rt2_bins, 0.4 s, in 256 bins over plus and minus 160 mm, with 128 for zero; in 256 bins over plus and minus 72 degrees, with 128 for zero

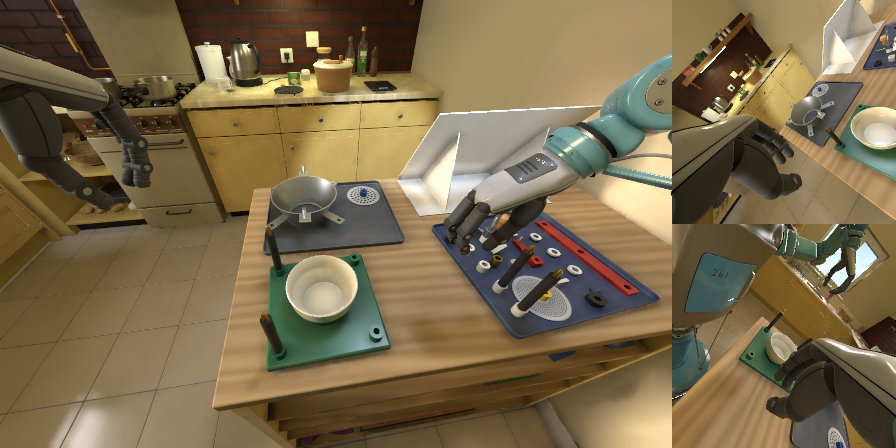R 427 -198 1041, 0 4 -100, -5 100 4, 24, tips 15 28 125, 23 66 125, 7 66 125. L 383 238 1162, 0 0 -100, -99 14 0, 25, tips 15 -27 124, 23 -66 126, 6 -67 125. Base. Camera 179 3 1300, 74 2 -67, 3 -100 0

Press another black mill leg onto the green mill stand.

0 152 57 117 128 128 139 191 128 128 128 128 128 128 128 128 128 128 128 128 128 128 128 188 128 128 128 128 128 128 128 128 128 128 128 128
